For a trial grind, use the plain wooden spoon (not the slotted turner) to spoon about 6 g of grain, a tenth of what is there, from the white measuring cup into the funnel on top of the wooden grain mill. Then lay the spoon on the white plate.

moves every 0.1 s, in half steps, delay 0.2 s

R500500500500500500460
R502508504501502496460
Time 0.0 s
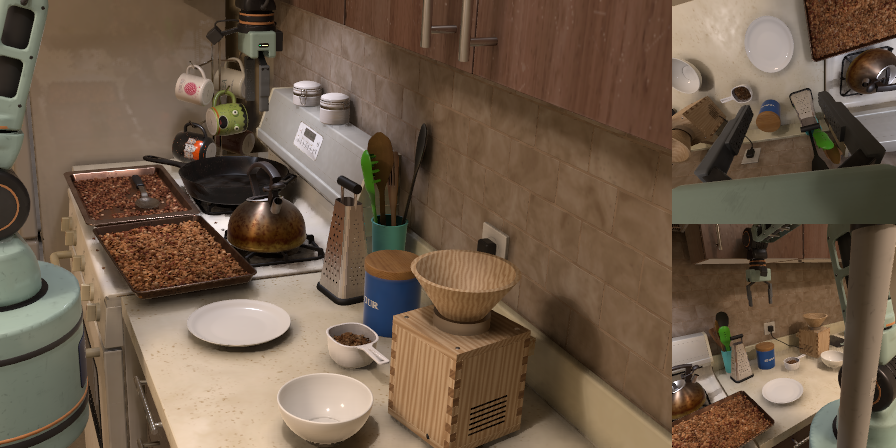C520 R465593664500600500464500593080e380525623

R504520511501502490460
R507542522503506481500
R511566536505508470500
R518582547504512461460
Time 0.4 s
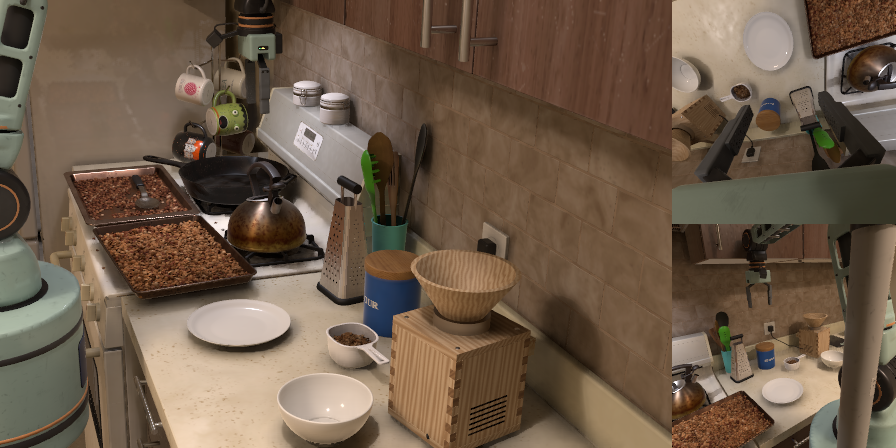C520 R466595665503600500465501594074e380524623

R521588552505514457500
R526584559506514453500
R531574566506514453500
R534560574508512451500
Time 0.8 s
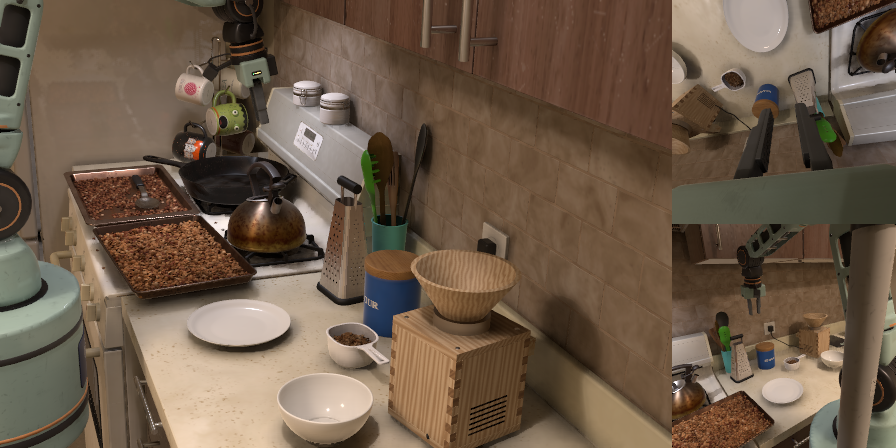C520 R468606671521598501471505596024e377524624

R537544582509512452500
R542530589509512452500
R548516594509514452500
R552508600506514453500
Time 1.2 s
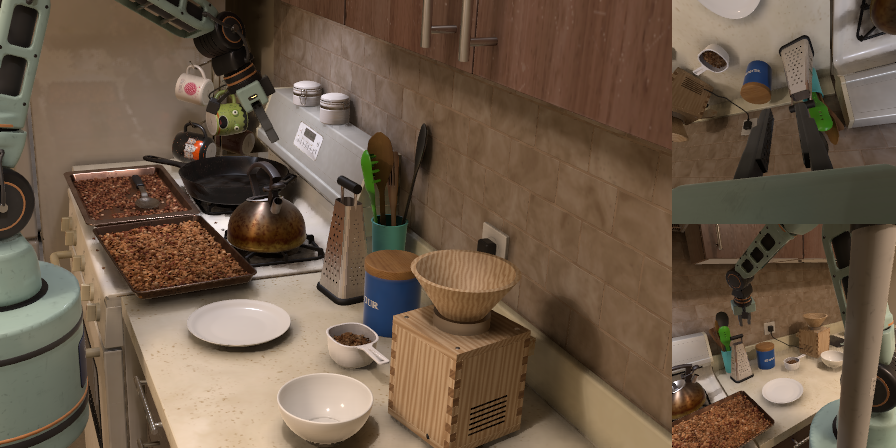C520 R475618684549587501482509598024e378525629

R555502602506514453500
R555498602508514451500
R555494602508512451500
R553494601506512450500
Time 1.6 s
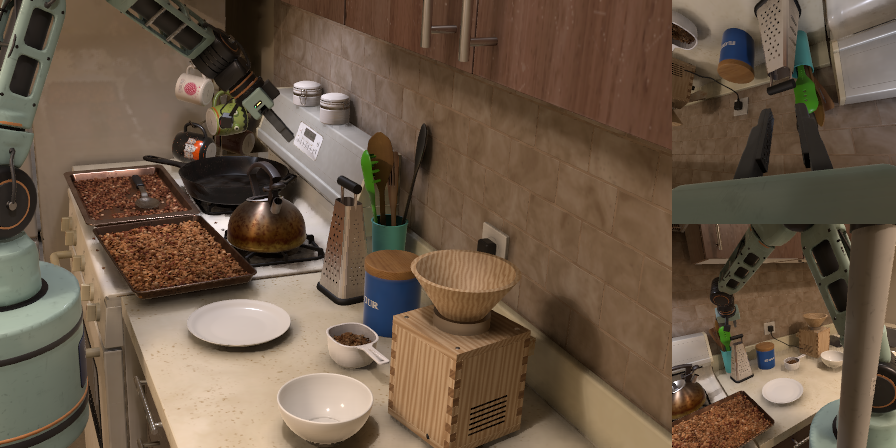C520 R484620700570572499492509599024e381529642

R556494598506514450500
R562496587506514450500
R575500572508514451500
R593506545508512451500
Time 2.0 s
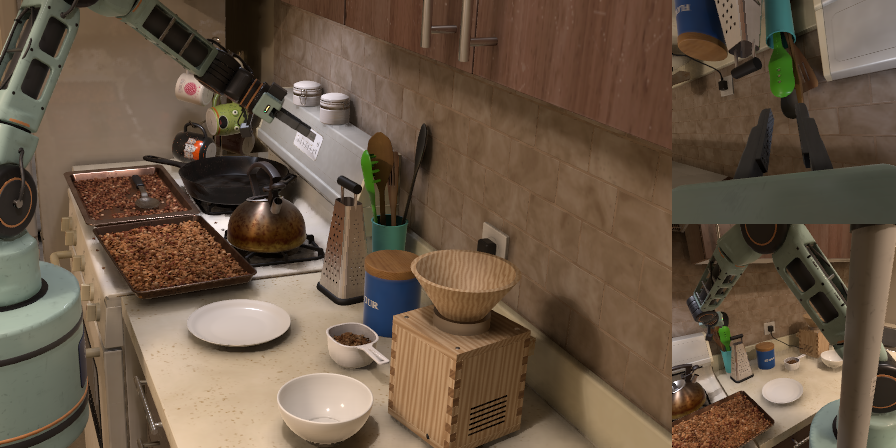C520 R493620716586551495502506600024e382538661

R607512520507512456500
R602514501504510461500
R583512492503508471500
R553506493501504480500
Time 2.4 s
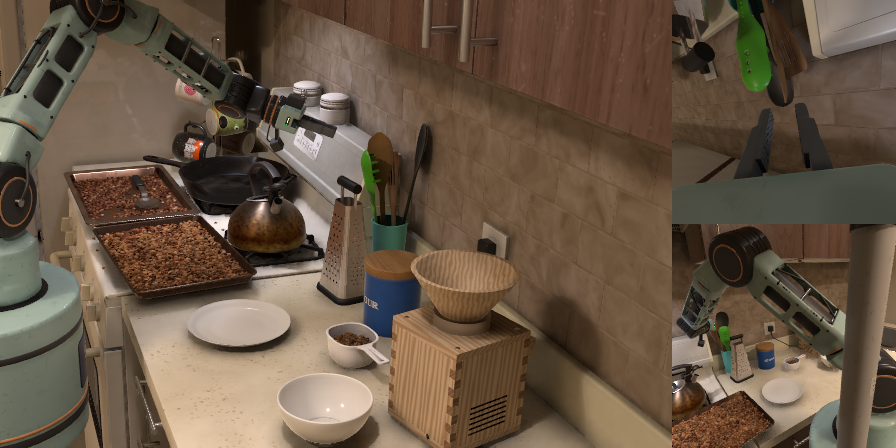C520 R508622723596528489511501599024e386553679

R527502497502502489500
hold
hold
hold
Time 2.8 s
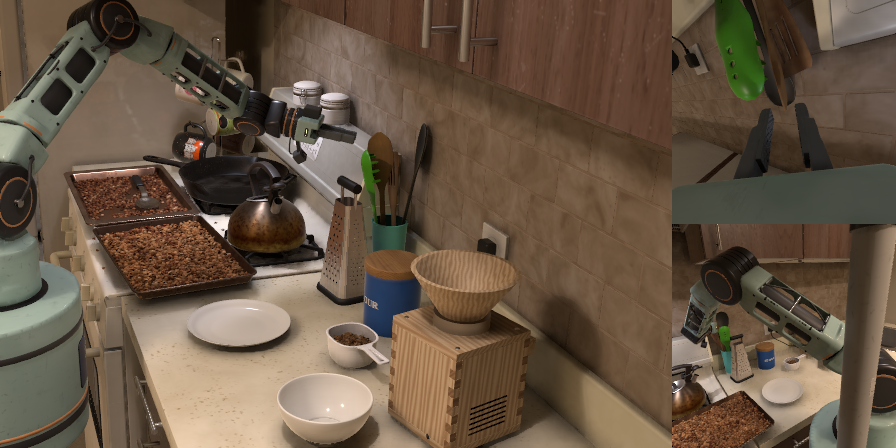C520 R517623722598517487513499599024e391563685

hold
R513500498
R528502495
R546506492
R557508489
